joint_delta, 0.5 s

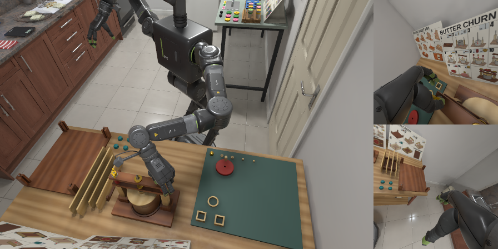R joints 40 114 -2 138 107 -73 44, 272 -317 437, 0 0 -100, 100 0 0, 96, tips 15 -12 123, 21 106 124, 4 106 125, -13 107 122, -28 104 102. L joints 83 53 -80 77 50 -107 109, 520 476 247, 0 0 -100, 3 -100 0, 45, tips 16 -16 124, 24 -76 125, 6 -76 125, -10 -40 66, -22 -39 59. Torso joints 370. Base. Camera 696 862 1042, -42 -52 -74, -74 67 -4

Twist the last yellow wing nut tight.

R502500499501500500500500 L494522505541505487515501t497501500i500500500m500500500r500500499l500500500 B500500500
